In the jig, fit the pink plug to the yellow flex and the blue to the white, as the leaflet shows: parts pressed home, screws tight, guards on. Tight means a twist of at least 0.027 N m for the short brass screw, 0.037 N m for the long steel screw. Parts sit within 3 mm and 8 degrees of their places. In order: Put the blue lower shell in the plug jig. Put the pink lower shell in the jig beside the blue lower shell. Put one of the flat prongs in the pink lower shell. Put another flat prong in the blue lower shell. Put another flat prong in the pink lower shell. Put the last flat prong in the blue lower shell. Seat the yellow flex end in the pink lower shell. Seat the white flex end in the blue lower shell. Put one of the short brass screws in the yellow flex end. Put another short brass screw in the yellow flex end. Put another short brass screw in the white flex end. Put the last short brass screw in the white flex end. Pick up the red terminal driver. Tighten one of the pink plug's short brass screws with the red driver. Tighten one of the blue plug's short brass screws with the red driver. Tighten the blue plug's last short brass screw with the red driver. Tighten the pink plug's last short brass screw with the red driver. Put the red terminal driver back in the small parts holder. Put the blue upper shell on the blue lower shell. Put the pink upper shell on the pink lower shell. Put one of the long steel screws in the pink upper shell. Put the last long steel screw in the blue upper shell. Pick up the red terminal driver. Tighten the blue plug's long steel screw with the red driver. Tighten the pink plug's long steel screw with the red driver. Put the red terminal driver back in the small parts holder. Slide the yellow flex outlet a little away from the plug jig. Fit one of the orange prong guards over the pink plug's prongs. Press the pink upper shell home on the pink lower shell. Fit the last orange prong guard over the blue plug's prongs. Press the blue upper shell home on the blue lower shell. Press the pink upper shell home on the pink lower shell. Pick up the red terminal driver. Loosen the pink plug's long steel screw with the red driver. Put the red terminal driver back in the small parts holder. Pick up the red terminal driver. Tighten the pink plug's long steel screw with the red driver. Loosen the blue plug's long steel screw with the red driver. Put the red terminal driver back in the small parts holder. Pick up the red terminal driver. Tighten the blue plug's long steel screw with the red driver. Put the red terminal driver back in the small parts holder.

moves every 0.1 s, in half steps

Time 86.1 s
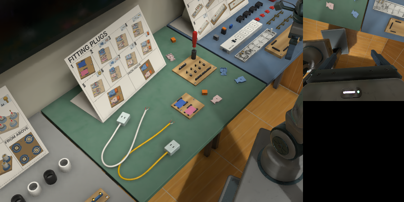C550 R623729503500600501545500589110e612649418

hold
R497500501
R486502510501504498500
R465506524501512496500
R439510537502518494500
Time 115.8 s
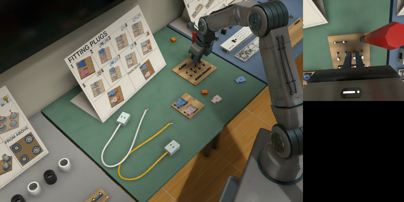C550 R544785548486598514570500571012e584675477

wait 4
R500506500
R500512500
R502516501
R502514501
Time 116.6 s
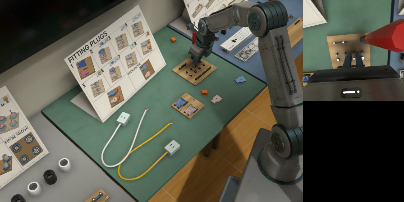C550 R544787548486598514570500571012e584676478

R500510500
R500506500
R500504500
hold
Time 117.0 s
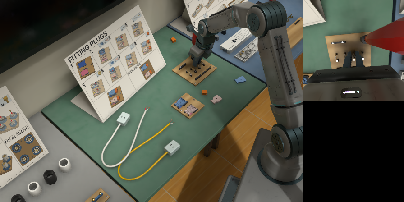C550 R544789548486598514570500571012e584677478

hold
R500500500501500498488
hold
hold
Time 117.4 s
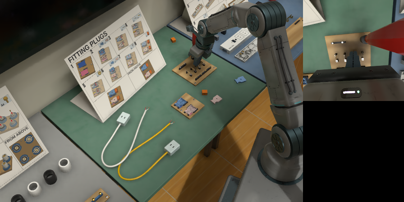C550 R544789548487598514570499571000e583677478

hold
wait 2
R500494500
R500490500
R500484500
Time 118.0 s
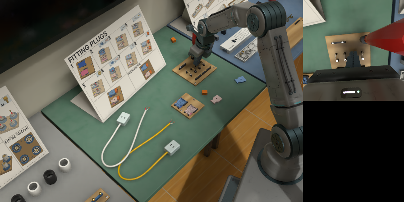C550 R544788548487598514570499571000e583676478

R499480497500502500500
R499472485500510500500
R498466468500524500500
R495470439500546500500
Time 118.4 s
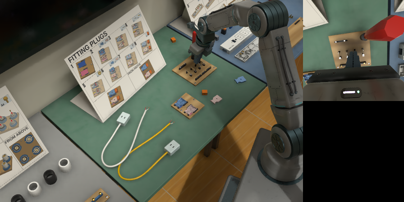C550 R544783546488598515574499567000e583672473

R494482416500566500500
R495492395498578499500e462458416
R495498389500584500500e460464411
R495500387500588500500e459472408
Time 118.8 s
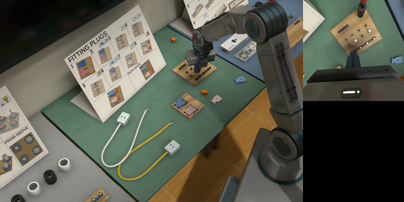C550 R542780525496598519598500519000e575664456

R494500384501590498500e460478411
R494498384499590497500e467482415
R493502386500586500500
R494510397500578500500
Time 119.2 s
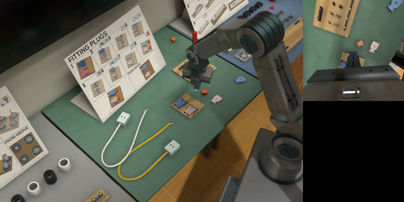C550 R540780502508598518591500458000e568660439

R497518415500564500500
R497528444498544499500
R499530470498524499500
R499520489
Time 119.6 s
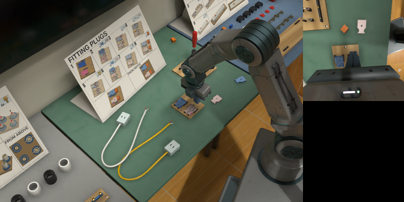C550 R540784489513598514572501431000e564661433

hold
hold
hold
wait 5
R501508498
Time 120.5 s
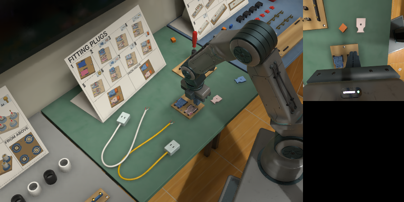C550 R539786489513598514571500430000e563661433

R501516498
R501518498
R500514500
R500510500
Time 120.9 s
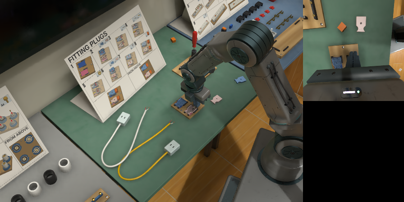C550 R540789488513598514571500430000e561663434

R500508500
R500506500
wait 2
R500502500
R500500500
hold
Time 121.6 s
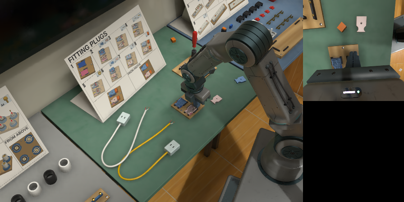C550 R540790489513598514571500430000e561663434

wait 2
R500498500500500500514
R500498500500500500509
hold
R500500500
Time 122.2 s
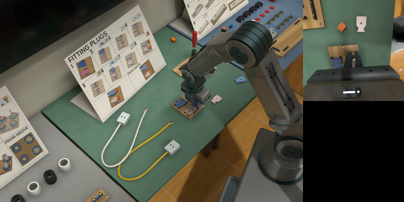C550 R540789488513598514571500430009e561663434

hold
R500496500
R500490500
R500484500
R502476507500496500500
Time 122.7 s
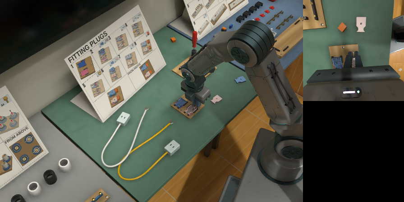C550 R540788488513598514571500430009e562662433

R503466516500490500500
R505462537500474500503
R508470566500456500500
R512482590500440500500
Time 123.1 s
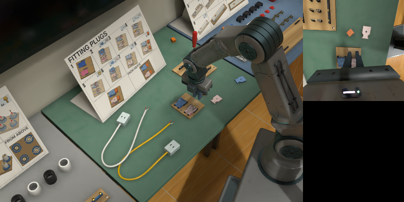C550 R541781496511598516583500444012e567660435

R512492603500430500500
R514498606500426500500
R513500607500426500500
R513502607500426500500
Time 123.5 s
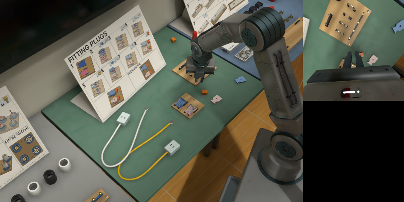C550 R544780517502598519600500491012e572662449

R513500607499424502500
R514500606499424502500
R514500604501426503500
R512506597502432501500
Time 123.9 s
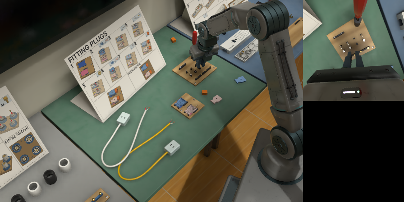C550 R547780539492598517591500542012e581668467

R512512584502440501500
R509518562500454500500
R505522535500472500500
R501520517502488501500
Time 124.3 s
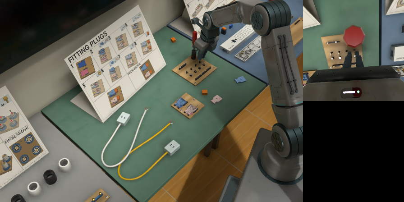C550 R549783552487598513572500570012e587676479

R500510506502496501500
R500502500
hold
hold
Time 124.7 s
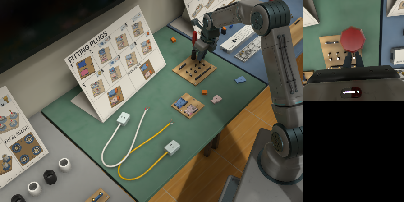C550 R549785553487598514570499571012e587677480

hold
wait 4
R500508500
R500514500
R500518500
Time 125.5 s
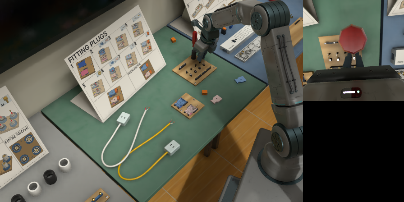C550 R549786553487598514570499571012e587677480

R500514500
R500510500
R500506500
hold
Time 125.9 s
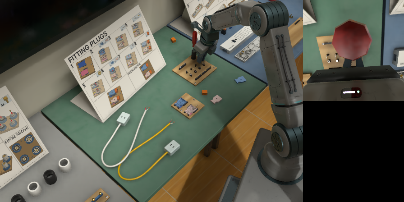C550 R549788553487598514570499571012e586678481

hold
R500500500500500500488
hold
hold
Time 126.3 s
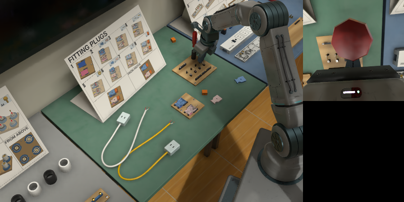C550 R549789553487598514570499571000e586678481

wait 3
R500496500
R500492500
R500484500
R501480498500502500500
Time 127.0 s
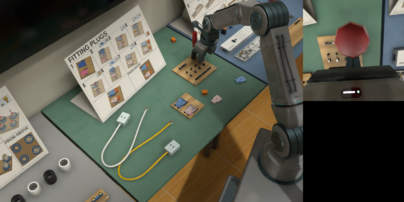C550 R549788553487598514570499571000e586678480

R496470486500510500500
R490466472500524500500
R478470444500546500500
R472482419498566499500
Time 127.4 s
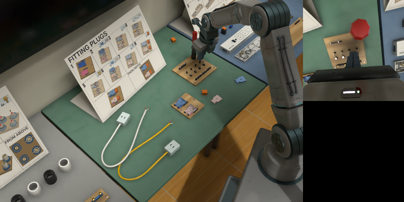C550 R547781547489598516582500558000e583672473

R467492403498578499500
R467498396501584498500
R466500394501588498500
R464500391501590498500
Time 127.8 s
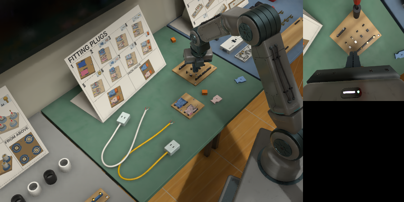C550 R540780527499598519600500504000e571666456

R466500392500590500500e452488421
R466502392500586500500
R471508404500578500500
R474518420500564500500
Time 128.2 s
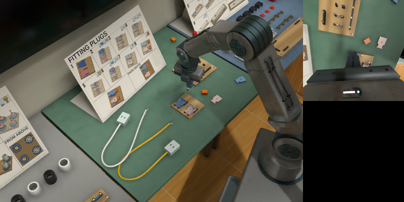C550 R532780505510598517584501446000e561664440

R483528448498542499500
R490528472498522499500
R497518491500510500500
R499508497
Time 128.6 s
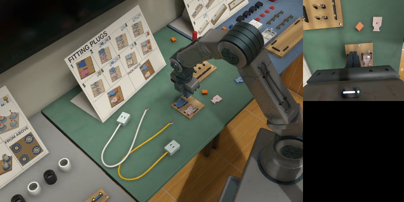C550 R530786498513598514571500430000e556666437

R500500500500500500500
hold
hold
hold
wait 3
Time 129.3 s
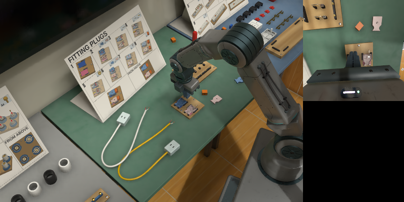C550 R530786498513598514571500430000e556666437

R500510500
R500518500
R500518500
R500512500
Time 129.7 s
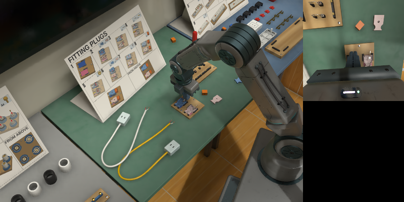C550 R530788498513598514571500430000e555667438

R500510500
R500510500
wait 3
R500502500
R500500500
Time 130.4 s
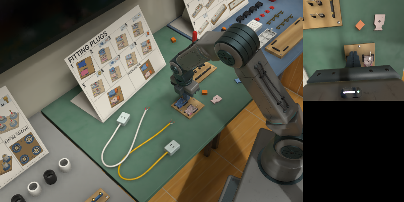C550 R530789498513598514571500430000e554668438

hold
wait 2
R500498500500500500514
R500498500500500500509
hold
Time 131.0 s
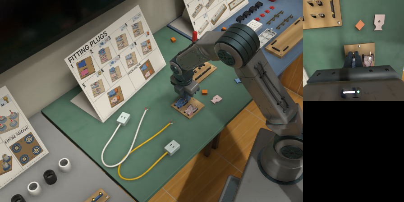C550 R530789498513598514571500430009e554668438

hold
hold
R500496500
R500490500
R500484500
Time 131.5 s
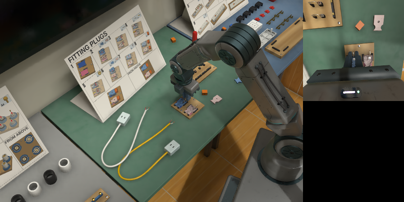C550 R530788498513598514571500430009e555668438

R501476509
R503466522497500501500
R505464548494500504525
R506472578491500510500
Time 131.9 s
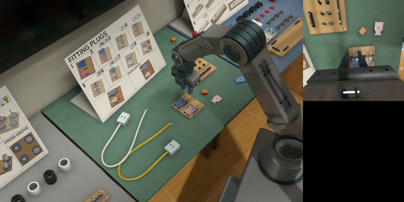C550 R531782502512599512571500430026e558666440

R507486599490500511500
R508494608490500511500
R507502606490500511500
R509510600490500511500
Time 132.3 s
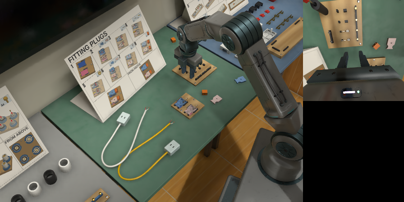C550 R533780526503600504571500430034e560671455

R507518580491500508500
R504522552494500504500
R500520525
hold
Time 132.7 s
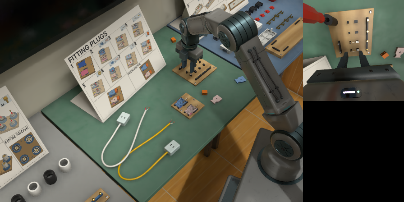C550 R534784536501600500571499430034e560678466

hold
hold
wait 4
R500500500499500502500
hold
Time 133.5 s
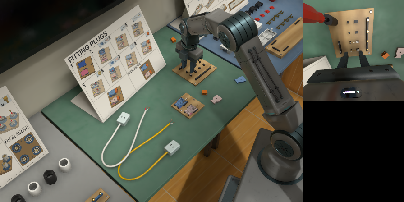C550 R534784536500600500571500430034e560678466

hold
hold
R500508500
R500514500
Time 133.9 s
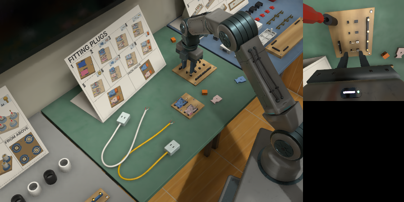C550 R534785536500600500571500430034e560678467

R500518500
R500514500
R500510500
R500506500
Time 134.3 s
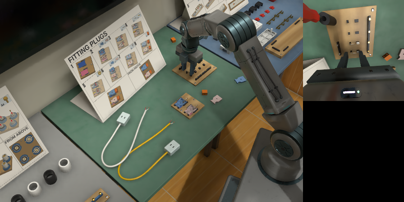C550 R534788536500600500571500430034e560680468

hold
hold
R500500500500500500466
hold
hold
